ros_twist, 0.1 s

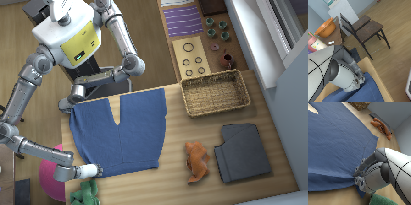R 599 -442 17, 1 2 -100, 61 79 2, 0, tips 19 51 131, 26 62 135, 6 57 133, -11 57 131. L 206 -287 16, -1 0 -100, 61 79 -1, 0, tips 19 -49 131, 18 -62 135, 5 -57 133, -11 -56 131. Base. Camera 1029 -347 1534, -28 26 -92, 74 67 -4

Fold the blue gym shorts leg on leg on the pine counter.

right_twist: {linear: {x: 0.000, y: 0.000, z: 0.000}, angular: {x: 0.00, y: 0.00, z: 0.00}}
right_gripper: {position: 0.000}
right_thumb: {thumb_x: 0.000, thumb_y: 0.000, thumb_z: 0.000}
right_index: {index_x: 0.000, index_y: 0.000, index_z: 0.000}
right_middle: {middle_x: 0.000, middle_y: 0.000, middle_z: 0.000}
right_ring: {ring_x: 0.000, ring_y: 0.000, ring_z: 0.000}
left_twist: {linear: {x: 0.000, y: 0.000, z: 0.000}, angular: {x: 0.00, y: 0.00, z: 0.00}}
left_gripper: {position: 0.000}
left_thumb: {thumb_x: 0.000, thumb_y: 0.000, thumb_z: 0.000}
left_index: {index_x: 0.000, index_y: 0.000, index_z: 0.000}
left_middle: {middle_x: 0.000, middle_y: 0.000, middle_z: 0.000}
left_ring: {ring_x: 0.000, ring_y: 0.000, ring_z: 0.000}
cmd_vel: {linear: {x: 0.000, y: 0.000}, angular: {z: 0.00}}
